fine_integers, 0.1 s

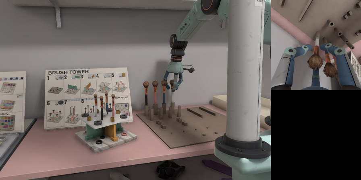R 681 33 149, 13 5 -99, -30 96 1, 30, tips 0 -23 147, 20 11 147, -21 12 146. Base. Camera -365 461 369, 96 -20 -20, -21 -98 -2
68058,3312,14930,-4475,29713,431,3002,0,-2256,14677,1960,1109,14699,-2080,1188,14646,0,0,0

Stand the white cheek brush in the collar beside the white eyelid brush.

68045,3301,14950,-4471,29710,428,2121,0,-1757,14676,1458,808,14698,-1678,987,14645,-3,-6,-1
